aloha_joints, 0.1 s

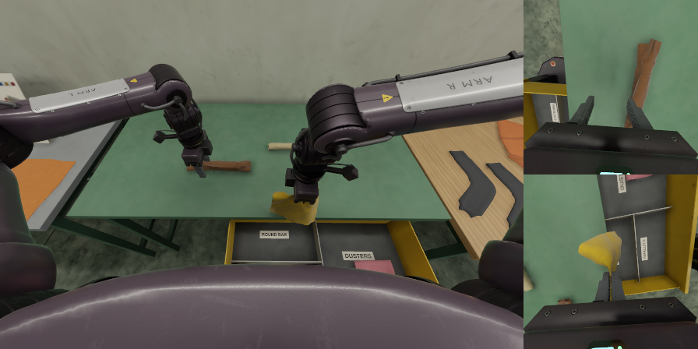R joints 118 34 -111 130 -72 14 100, 349 -102 1045, 0 0 -100, -100 10 0, 3. L joints 97 43 -100 99 -84 4 55, 488 199 1002, 0 0 -100, 100 -2 0, 60. Torso joints 793. Base. Head 0 56. Camera 127 0 1491, 55 0 -83, 0 -100 0
[1.691, 0.752, -1.751, 1.729, -1.465, 0.069, 0.952, 0.54, 2.060, 0.592, -1.935, 2.268, -1.252, 0.251, 1.739, 0.03, 0.793, 0.000, 0.000, 0.000, -0.002, 0.978]

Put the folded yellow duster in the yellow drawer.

[1.691, 0.751, -1.750, 1.728, -1.465, 0.068, 0.953, 0.54, 2.060, 0.614, -1.915, 2.346, -1.256, 0.243, 1.796, 0.00, 0.793, 0.000, 0.000, 0.000, -0.002, 0.978]
